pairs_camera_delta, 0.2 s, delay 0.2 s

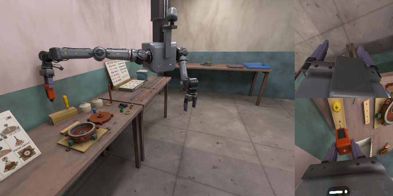R -717 -86 994, -3 99 16, 82 12 -56, 43. L 343 80 1104, 3 93 38, -81 24 -53, 94. Base. Camera 1374, -3 -92 -38

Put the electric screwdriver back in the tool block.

R: position x=+0 y=+5 z=+2 rotation rx=+0.3 ry=+0.6 rz=-1.0 grip=-10 | L: position x=+0 y=+0 z=+0 | base forward=+0 left=+0 turn_left=+0.0
